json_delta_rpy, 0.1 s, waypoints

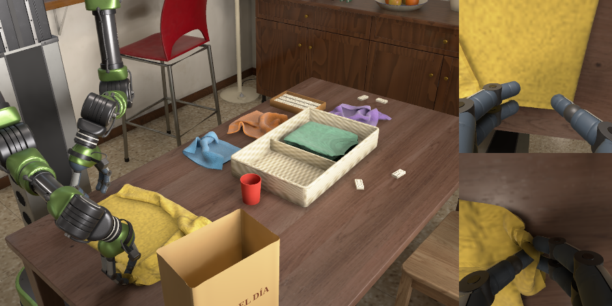R 622 -201 27, 0 0 -100, 0 -100 0, 0, tips 0 -8 144, 12 5 147, -12 3 147. L 364 -96 104, 1 0 -100, 4 -100 0, 34, tips 0 26 145, 12 -25 146, -12 -25 146. Base. Camera 1406 -639 864, -59 63 -51, 74 67 -4

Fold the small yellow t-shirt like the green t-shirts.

{"right": {"position": {"x": -0.7, "y": -0.8, "z": 0.2}, "rotation": {"roll": -0.1, "pitch": -0.1, "yaw": 0.6}, "thumb": {"thumb_x": 0.0, "thumb_y": 28.8, "thumb_z": -18.2}, "index": {"index_x": 0.0, "index_y": -25.0, "index_z": -14.4}, "middle": {"middle_x": 0.0, "middle_y": -25.0, "middle_z": -14.9}}, "left": {"position": {"x": -42.2, "y": -48.6, "z": -19.5}, "rotation": {"roll": 0.0, "pitch": 0.2, "yaw": -2.6}, "thumb": {"thumb_x": 0.0, "thumb_y": 0.2, "thumb_z": 0.1}, "index": {"index_x": 0.0, "index_y": 0.1, "index_z": 0.0}, "middle": {"middle_x": 0.0, "middle_y": -0.2, "middle_z": 0.0}}, "base": {"forward": -0.7, "left": -0.6, "turn_left": 0.0}}
